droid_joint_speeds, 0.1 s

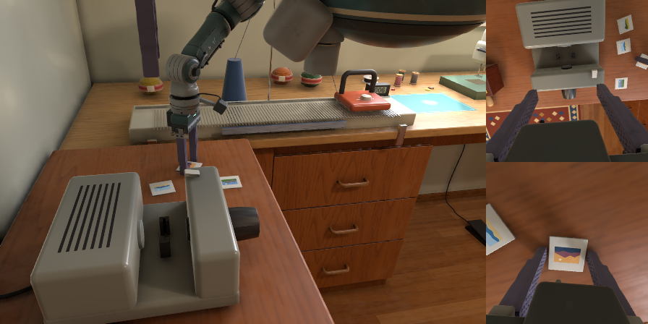R joints 48 49 -89 86 -118 58 -111, 296 -254 832, 0 0 -100, -42 -91 0, 55. L joints 93 16 -76 87 93 -105 72, 346 46 1157, 0 0 -100, 0 -100 0, 80. Torso joints 685. Camera 325 519 1267, -18 -85 -49, -98 19 2

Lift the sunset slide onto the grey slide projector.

[0.00, 0.00, 0.00, 0.00, 0.00, 0.00, 0.00, 0.46, 0.00, 0.00, 0.00, 0.00, 0.00, 0.00, 0.00, 0.00, 0.000]
